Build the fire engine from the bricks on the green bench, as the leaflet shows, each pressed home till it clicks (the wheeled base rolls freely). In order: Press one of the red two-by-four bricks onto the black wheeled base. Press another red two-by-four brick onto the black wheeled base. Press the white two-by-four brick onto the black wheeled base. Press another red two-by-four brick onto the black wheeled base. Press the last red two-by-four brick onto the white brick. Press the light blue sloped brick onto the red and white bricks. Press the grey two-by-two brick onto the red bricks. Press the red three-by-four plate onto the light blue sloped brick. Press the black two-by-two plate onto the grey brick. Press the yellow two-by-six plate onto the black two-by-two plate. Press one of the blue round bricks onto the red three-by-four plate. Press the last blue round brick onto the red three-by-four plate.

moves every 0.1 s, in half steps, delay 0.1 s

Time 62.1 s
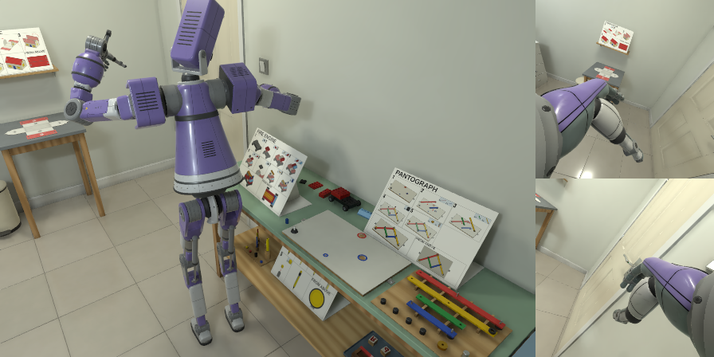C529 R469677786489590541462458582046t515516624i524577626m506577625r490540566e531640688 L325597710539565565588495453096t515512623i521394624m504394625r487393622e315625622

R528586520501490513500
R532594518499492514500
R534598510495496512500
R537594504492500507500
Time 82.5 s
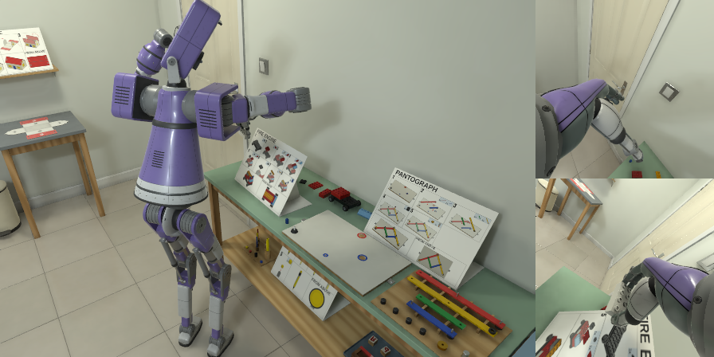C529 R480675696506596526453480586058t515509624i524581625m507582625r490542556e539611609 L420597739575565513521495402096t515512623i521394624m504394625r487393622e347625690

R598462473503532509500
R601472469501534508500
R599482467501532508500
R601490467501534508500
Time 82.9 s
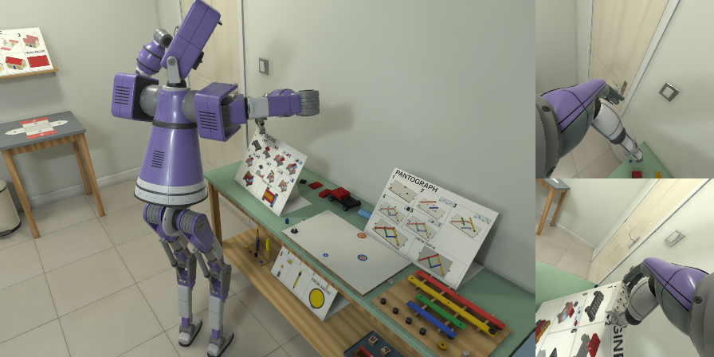C529 R501668690506596527476475594058t515509624i524581625m507582625r490542556e544609590 L420597739575565513521495402096t515512623i521394624m504394625r487393622e347625690

R602496465501534508500
R602504463499534508500
R602510463497534506500
R600516463497534506500
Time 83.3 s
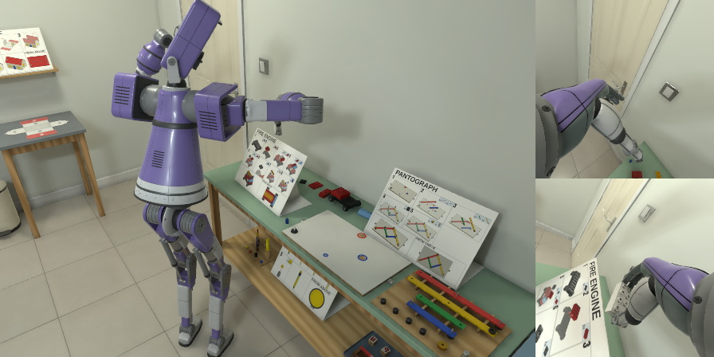C529 R523667682507597525502474597058t515509624i524581625m507582625r490542556e544610576 L420597739575565513521495402096t515512623i521394624m504394625r487393622e347625690

R596522460495532505500
R596528460495532505500
R594532460495534505500
R590538459493532503500
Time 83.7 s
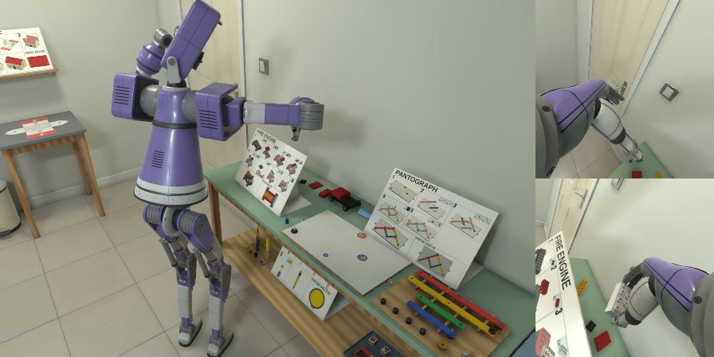C529 R544673673508598520526478594058t515509624i524581625m507582625r490542556e543612567 L420597739575565513521495402096t515512623i521394624m504394625r487393622e347625690

R591540457493532503500t503528496r500501500
R587544456491530503500
R585550454492530501500
R579554455492530501500
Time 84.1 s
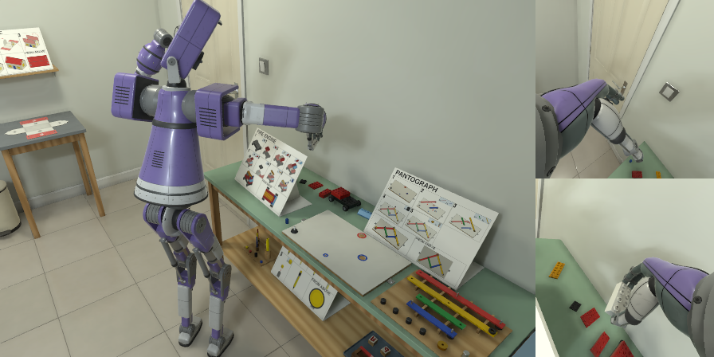C529 R563682663509599513548484586058t516508624i524581625m507581625r490543556e542613565 L420597739575565513521495402096t515512623i521394624m504394625r487393622e347625690

R579556453490530500500e503500515
R573558454488528498500
R573560452488528498500
R566568451488526498500
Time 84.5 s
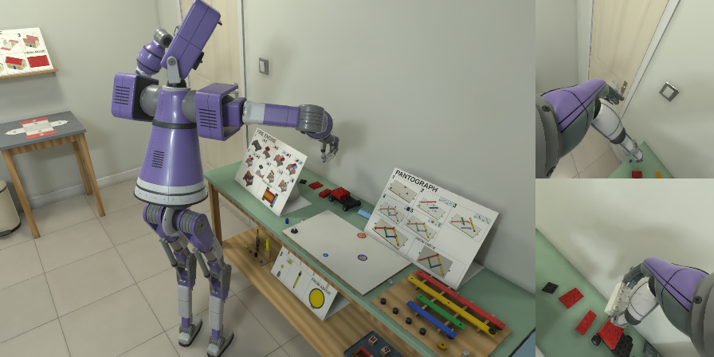C529 R580694653511599503565490575058t516508625i524581625m507581625r490543556e543614568 L420597739575565513521495402096t515512623i521394624m504394625r487393622e347625690

R562570450486526498500
R558572449486524498500
R551574452486522498500
R540572456486518498500
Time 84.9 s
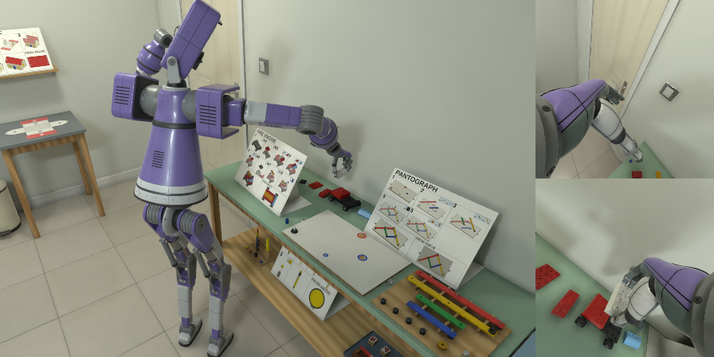C529 R593710641511599492578496562058t516508625i524581625m507581625r490543556e543619576 L420597739575565513521495402096t515512623i521394624m504394625r487393622e347625690

R529566464488514498500
R519556475492510497500
R508542487494504497500
R503522494
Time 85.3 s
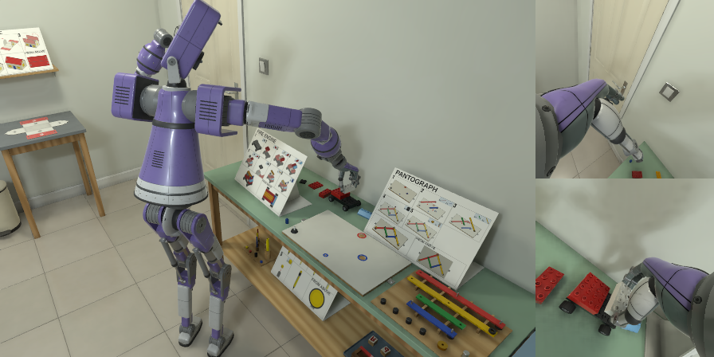C529 R599723634511598483584500555058t516508625i524581625m507581625r490543556e543625583 L420597739575565513521495402096t515512623i521394624m504394625r487393622e347625690

hold
R500500500
hold
hold
hold
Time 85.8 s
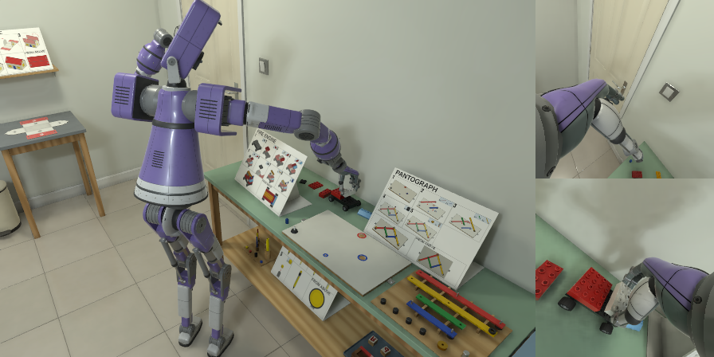C529 R599725633512598482584500555058t516508625i524581625m507581625r490543556e542625583 L420597739575565513521495402096t515512623i521394624m504394625r487393622e347625690

hold
R502512500
R502526502t501528496
R500532502
R500526502
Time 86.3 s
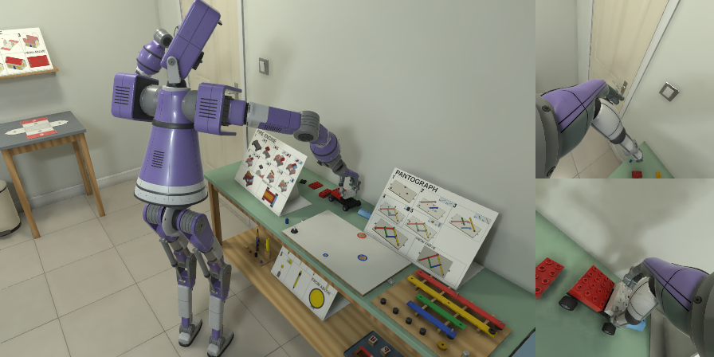C529 R599728634512598482584500555058t516508625i524581625m507581625r490543556e542627585 L420597739575565513521495402096t515512623i521394624m504394625r487393622e347625690

R500516502
R497508504
R500506502
R500506500
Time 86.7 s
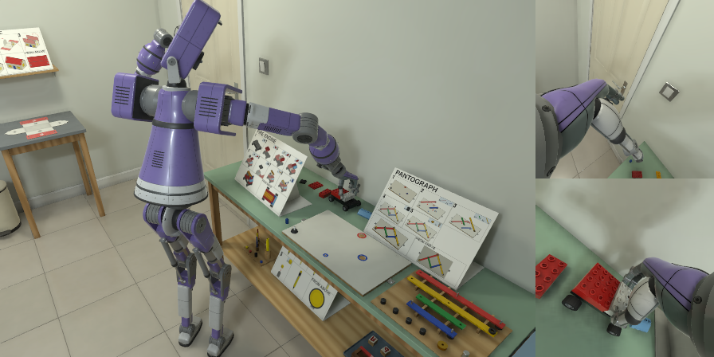C529 R599732634512598482584500555058t516508624i524581625m507581625r490543556e541630588 L420597739575565513521495402096t515512623i521394624m504394625r487393622e347625690

R502504500500496500500
hold
R498502500500496500500
R496502499500498500500
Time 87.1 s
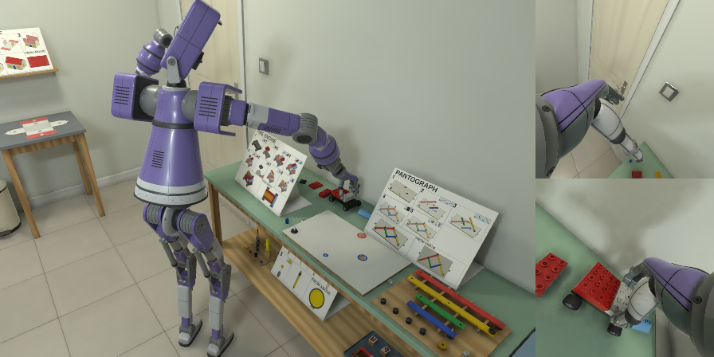C529 R599732634512598483583500556058t516508624i524581625m507581625r490543556e541631588 L420597739575565513521495402096t515512623i521394624m504394625r487393622e347625690

R498502500500504500500
R502504500500510500500
R500504500
R498502500500500500500
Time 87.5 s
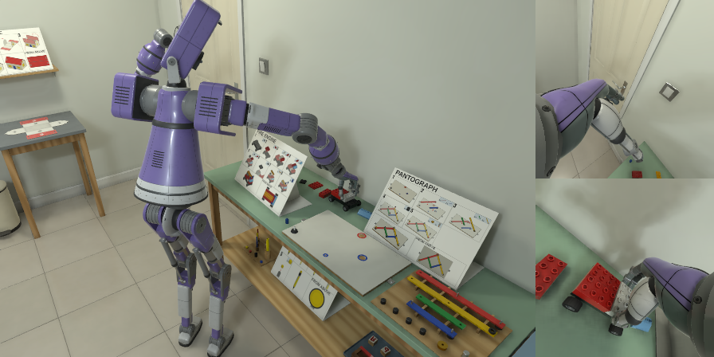C529 R599732634511598482585500553058t514508624i524581625m507581625r490543556e541631589 L420597739575565513521495402096t515512623i521394624m504394625r487393622e347625690

hold
R500504498500496500500
hold
hold
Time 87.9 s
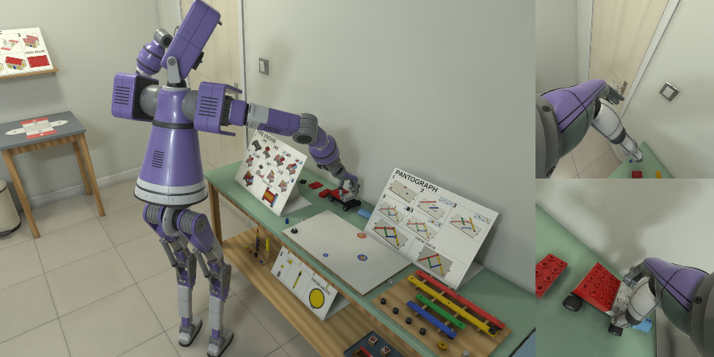C529 R599732634512598482584500555058t515508624i524581625m507581625r490543556e541631588 L420597739575565513521495402096t515512623i521394624m504394625r487393622e347625690

R500504500
hold
hold
R498510502t503534494i498484499m499484497
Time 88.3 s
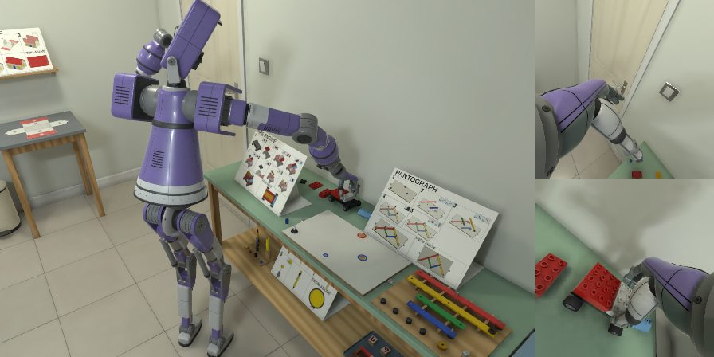C529 R599732634512598482584500555058t515508624i524581625m507581625r490543556e541631588 L420597739575565513521495402096t515512623i521394624m504394625r487393622e347625690

R496516501t504546487i498477496m499478494
R494520501t505548486i498476496m499477494
R494526499t506549485i498475495m499476493
R494528499
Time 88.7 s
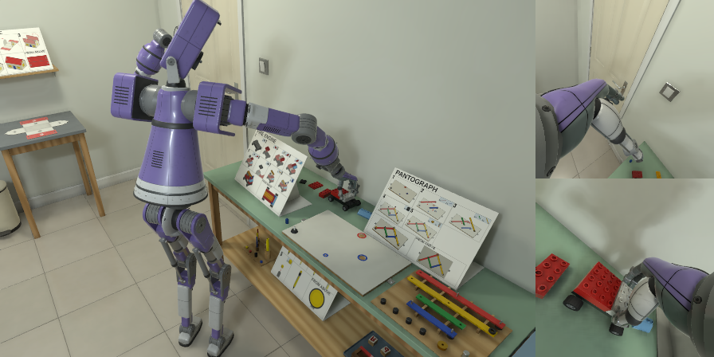C529 R598733635512598483584499555057t514509624i524581625m506581625r490543556e540632589 L419598739575565513521495402096t515512623i521394624m504394625r487393622e347625690

R492528497t505549485
hold
R494528497
hold
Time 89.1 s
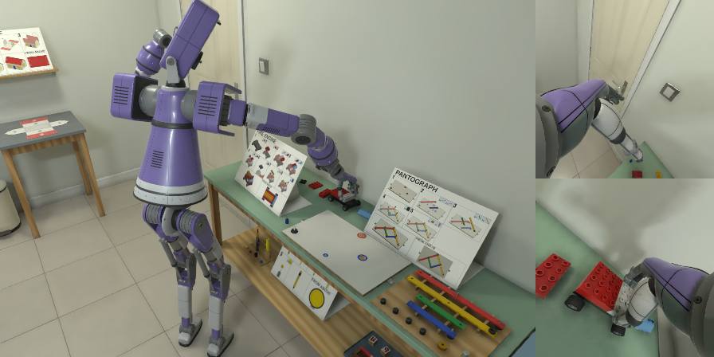C529 R598733635513598483584499554057t513510624i523581625m505582625r490543556e540632589 L419598739575565513521495402096t515512623i521394624m504394625r487393622e347625690

hold
hold
R499512496t504538492i499481497m501481496
R502500498t501513499i500493499m500493499
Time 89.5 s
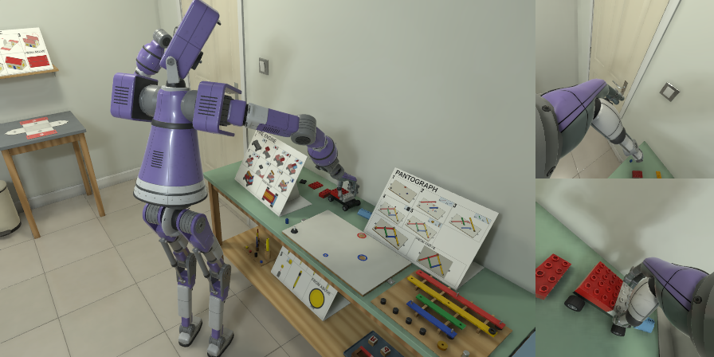C529 R598733635513598483584499554057t513510624i523581625m505582625r490543556e540633589 L419598739575565513521495402096t515512623i521394624m504394625r487393622e347625690

R502500498t500499500i500501500m499500500
R500500498t499499500m499501500
Rt499500500i500502500m500502500
Rt500499500i500502500m500502500
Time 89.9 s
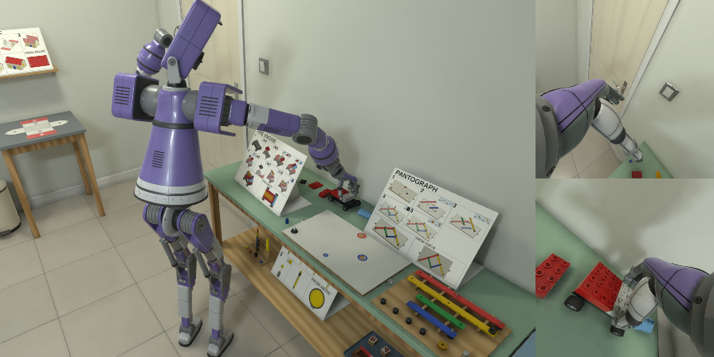C529 R598733635512598482584500555062t513506624i523583625m505584625r490543556e541632589 L420597739575565513521495402096t515512623i521394624m504394625r487393622e347625690

Rt500495499i500505500m500505500r500499501
Rt501492499i500510500m501510500r500499505
Rt501495500i500507500m501507500r500497506
Rt502499501i500502500m501503500r500498507
